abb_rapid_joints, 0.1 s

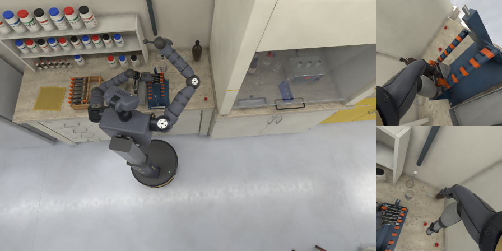R joints 107 28 -69 85 -109 98 -128, 599 -118 478, 0 0 -100, 100 0 0, 96, tips 15 -12 123, 21 106 124, 4 106 125, -13 107 122, -28 104 102. L joints 50 30 -53 110 57 -71 -18, 513 30 162, 25 3 -97, -25 97 -3, 10, tips 15 -30 125, 16 -65 126, 6 -44 64, -10 -42 58, -22 -41 52. Torso joints 837. Base. Camera -382 -475 1690, 35 7 -93, 18 -98 -1
T_ROB_R: MoveAbsJ [106.6,28.3,-69.5,85.0,-108.9,98.4,-127.9], vmax, fine, tool0;
T_ROB_R: g_MoveTo 96.0;
T_ROB_R: Set_thumb [14.9,-12.0,123.1];
T_ROB_R: Set_index [21.1,105.6,124.2];
T_ROB_R: Set_middle [3.9,106.3,125.3];
T_ROB_R: Set_ring [-12.5,106.7,121.6];
T_ROB_R: Set_little [-28.2,104.4,102.2];
T_ROB_L: MoveAbsJ [49.5,30.5,-53.4,109.7,57.2,-70.6,-18.0], vmax, fine, tool0;
T_ROB_L: g_MoveTo 9.6;
T_ROB_L: Set_thumb [15.4,-29.9,124.6];
T_ROB_L: Set_index [15.6,-64.9,125.8];
T_ROB_L: Set_middle [6.1,-44.1,64.4];
T_ROB_L: Set_ring [-9.7,-42.1,57.6];
T_ROB_L: Set_little [-21.6,-41.4,52.0];
Set_torso [837.1];
Set_base [0.0,0.0,0.0];

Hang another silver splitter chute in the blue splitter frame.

T_ROB_R: MoveAbsJ [106.6,28.3,-69.5,85.1,-108.9,98.4,-127.9], vmax, fine, tool0;
T_ROB_L: MoveAbsJ [52.2,30.5,-52.0,111.0,59.1,-73.6,-16.2], vmax, fine, tool0;
T_ROB_L: g_MoveTo 16.3;
T_ROB_L: Set_thumb [15.4,-24.0,124.6];
T_ROB_L: Set_index [15.6,-70.6,125.4];
T_ROB_L: Set_middle [6.0,-44.1,65.4];
T_ROB_L: Set_ring [-9.8,-41.4,58.0];
T_ROB_L: Set_little [-21.1,-41.0,52.4];
